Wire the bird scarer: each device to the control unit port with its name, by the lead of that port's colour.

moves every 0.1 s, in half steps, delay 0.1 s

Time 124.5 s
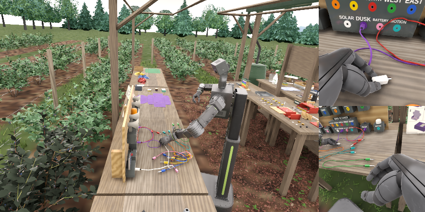C520 R613677775515566426402517496021t512523605i518556605m503557605r490557602l477558592e697636779 L516728644469574559588499547002t512471605i514452606m506462553r492465548l482465543e569657568

L481436514515490486500r500499499
L480426497525482476500
L481428474535476466500
L482436459541470462500
L485448446545466456500e523440458
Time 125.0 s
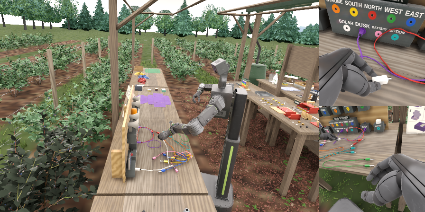C520 R613677775515566426402517496021t512523605i518556605m503557605r490557602l477558592e697636779 L512716645472570566582481554002t512471605i514452606m506462553r492464547l482465543e569650564

L486460438545464456500
L486468435546464458500
L488476434546462458500
L490484433547460460500
L488490434546460461500
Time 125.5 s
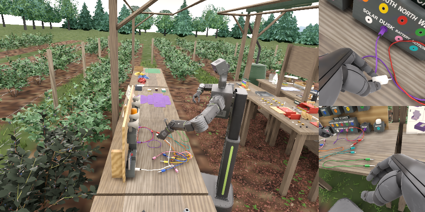C520 R613677775515566426402517496021t512523605i518556605m503557605r490557602l477558592e697636779 L509708632472553580553439559002t512471605i514452606m506462553r492464547l482465543e575641557

L486496435547458462500
L482502436545456464500
L472512436545454466500
L462522439544452469500
L446536441542450473500
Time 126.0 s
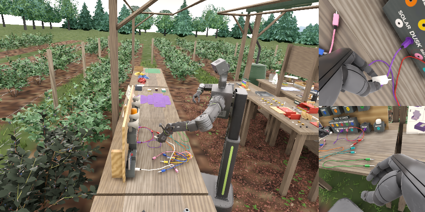C520 R613677775515566426402517496021t512523605i518556605m503557605r490557602l477558592e697636779 L504708621460537584522415548001t512471605i514451606m506462553r492464547l482465543e579638554

L430548443542448476500
L417554450538450481500
L411554455535452484500
L416544465529460488500
L426532475521470492500
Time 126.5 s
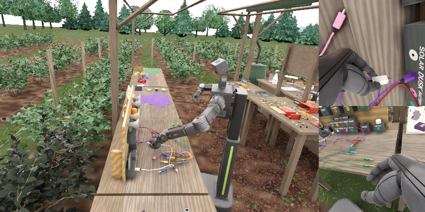C520 R613677775515566426402517496021t512523605i518556605m503557605r490557602l477558592e697636779 L489717611438523575496403526001t511471605i514451606m506462553r492464547l482465543e573646560

L442520486515480496500
L457508492509488498500
L472502496
L484498499
L492498499
